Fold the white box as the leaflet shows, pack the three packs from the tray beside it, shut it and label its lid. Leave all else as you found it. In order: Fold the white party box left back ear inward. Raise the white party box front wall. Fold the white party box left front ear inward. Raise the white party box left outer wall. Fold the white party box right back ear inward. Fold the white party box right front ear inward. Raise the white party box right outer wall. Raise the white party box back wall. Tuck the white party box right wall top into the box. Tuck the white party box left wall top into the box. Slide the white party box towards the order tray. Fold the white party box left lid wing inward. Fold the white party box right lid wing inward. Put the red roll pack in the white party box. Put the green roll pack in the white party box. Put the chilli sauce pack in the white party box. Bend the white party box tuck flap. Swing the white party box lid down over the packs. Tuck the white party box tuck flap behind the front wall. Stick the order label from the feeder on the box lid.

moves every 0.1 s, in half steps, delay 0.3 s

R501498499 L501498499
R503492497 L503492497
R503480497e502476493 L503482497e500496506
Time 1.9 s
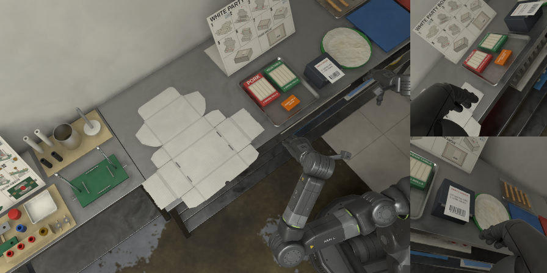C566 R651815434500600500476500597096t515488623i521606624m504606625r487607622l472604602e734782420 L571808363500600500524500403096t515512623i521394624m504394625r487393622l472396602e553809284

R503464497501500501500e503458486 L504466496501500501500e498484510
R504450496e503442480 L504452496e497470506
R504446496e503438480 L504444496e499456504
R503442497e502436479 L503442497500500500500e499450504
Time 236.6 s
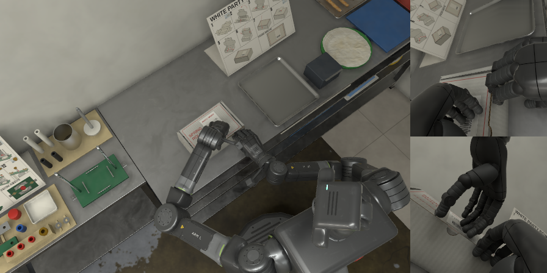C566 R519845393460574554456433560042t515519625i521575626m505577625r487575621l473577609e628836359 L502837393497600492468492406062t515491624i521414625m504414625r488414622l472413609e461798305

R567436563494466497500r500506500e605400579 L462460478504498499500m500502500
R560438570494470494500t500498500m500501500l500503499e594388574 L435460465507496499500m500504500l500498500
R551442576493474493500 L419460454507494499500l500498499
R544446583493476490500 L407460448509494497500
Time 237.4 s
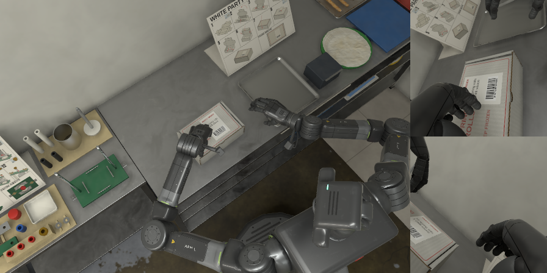C566 R540823416451581533432441543076t515501625i521592626m504592625r488593622l473594607e658804382 L483824382498600497472496404076t515499624i521408625m504408625r488407622l473409608e452793291

R506494506 L416462454509494497500
L448476470
L480490488
hold
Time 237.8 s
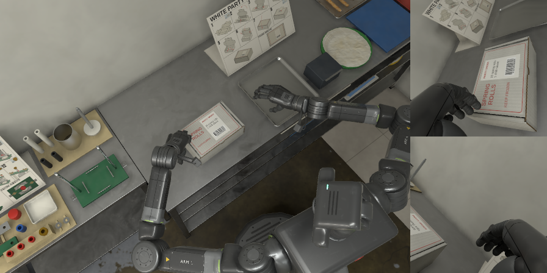C566 R544818424451583527427444539076t515501625i521592626m504592625r488593622l473594607e663790386 L464816372500600502475502403076t515499624i521408625m504408625r488407622l473409608e447788276

hold
hold
hold
R500498497
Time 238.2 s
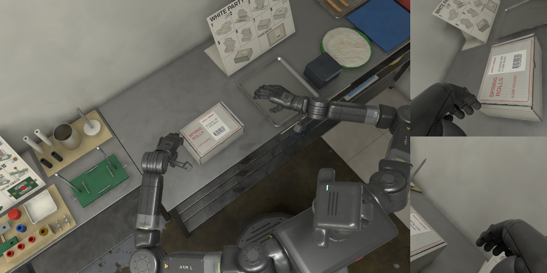C566 R544818424451583527427444540076t515501625i521592626m504592625r488593622l473594607e663790386 L459815370501600503476504403076t515499624i521408625m504408625r488407622l473409608e446786270

R499498496 L501498496
hold
L500498497
hold
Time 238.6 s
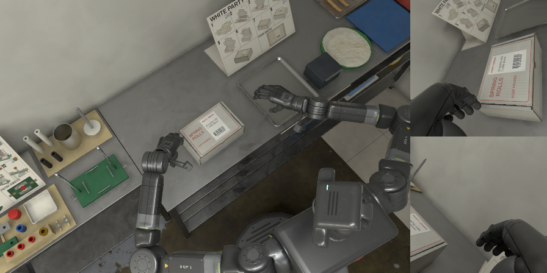C566 R544818424451583527427444540076t515501625i521592626m504592625r488593622l473594607e663790386 L459815370501600503476503403076t515499624i521408625m504408625r488407622l473409608e446786271

hold
hold
hold
hold
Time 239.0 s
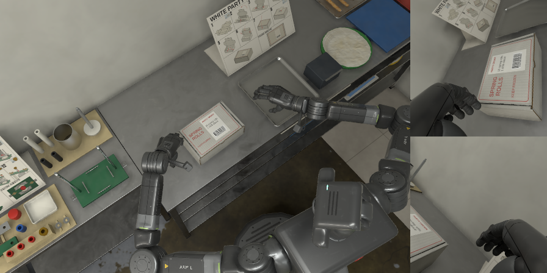C566 R544818424451583527427444540076t515501625i521592626m504592625r488593622l473594607e663790386 L459815370501600503476503403076t515499624i521408625m504408625r488407622l473409608e446786270

hold
hold
hold
hold
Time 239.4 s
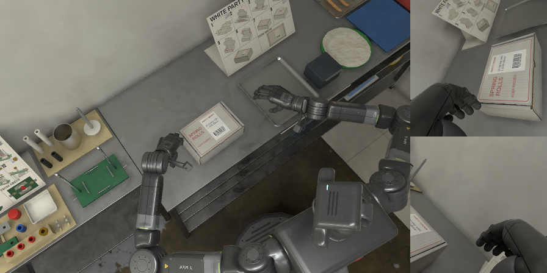C566 R544818424451583527427444540076t515501625i521592626m504592625r488593622l473594607e663790386 L459815370501600503476503403076t515499624i521408625m504408625r488407622l473409608e446786270

done
